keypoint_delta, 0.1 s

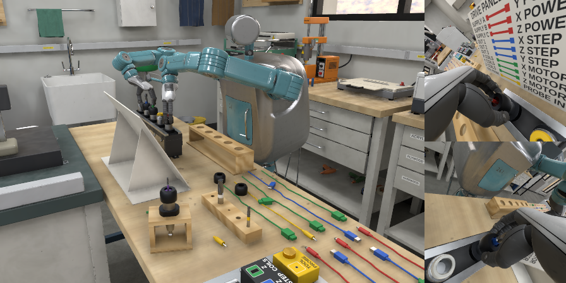R -304 373 1536, 1 100 0, 90 -1 -44, 37, tips 15 22 125, 24 75 126, 7 74 126. L -177 372 1314, 0 100 0, -17 0 99, 36, tips 15 -21 125, 24 -71 126, 7 -72 125. Base. Camera 521, 0 34 94, 100 0 0

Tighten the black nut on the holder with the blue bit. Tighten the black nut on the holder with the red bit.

R501500500513499497482501508t500504499i500496499m500496499 L500501501504500483495500517t502482496i498509498m499508498 B500500500
